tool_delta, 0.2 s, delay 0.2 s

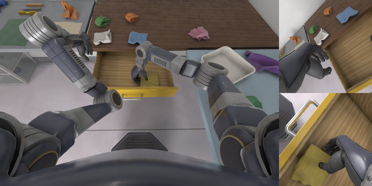R 20 629 412, 46 89 0, -89 46 -1, 37, tips 15 20 125, 21 72 126, 3 72 126, -13 70 122, -28 74 110. L -249 412 412, 0 100 0, -9 0 -100, 24, tips 15 -27 124, 21 -66 125, 4 -67 125, -12 -67 121, -27 -68 109. Base. Head 0 63. Camera 1344, 0 89 45, 100 0 0

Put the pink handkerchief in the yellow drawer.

R500500498498499500503t500499500i500503500m501502499r500505500l501503500 L500500500500500500499t500501500r500500500l500500500 B500500500 E500500
